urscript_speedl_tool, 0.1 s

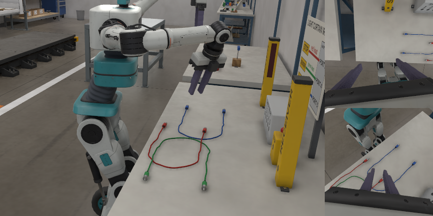R 150 406 1340, -21 92 35, 86 0 51, 32. L 187 246 1807, 0 100 0, 0 0 -100, 128. Base. Camera 573, 2 34 94, 100 -5 0

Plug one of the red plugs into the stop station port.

speedl(in_tool([-0.193, -0.003, 0.058, -0.57, 0.49, 1.11]), a=5) # right
rq_move(191) # right
speedl(in_tool([0.000, 0.000, 0.000, 0.00, 0.00, 0.00]), a=5) # left
rq_move(0) # left
set_base([0.000, 0.000, 0.00])
